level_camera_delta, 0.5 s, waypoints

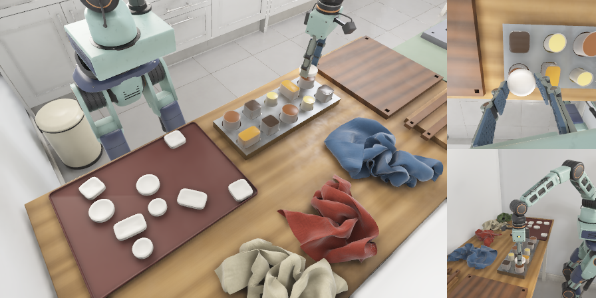R 289 569 796, -1 100 0, -60 0 -80, 58. Base. Camera 669, 2 78 62, 100 -2 0

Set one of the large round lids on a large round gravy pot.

R505511504500501499491
